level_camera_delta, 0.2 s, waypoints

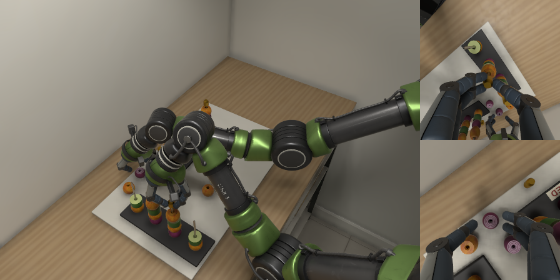R -227 839 715, -14 94 31, 91 0 42, 43, tips 0 -30 145, 12 29 147, -12 29 147. L -101 723 500, 0 100 0, -97 0 -25, 8, tips 0 12 145, 12 -13 146, -12 -13 147. Base. Camera 900, 0 71 70, 100 0 0

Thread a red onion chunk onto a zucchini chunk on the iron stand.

R501525500500500500492t500505500i500495500m500495500 L500513500500500500492t500497498i500503499m500504498 B500500500
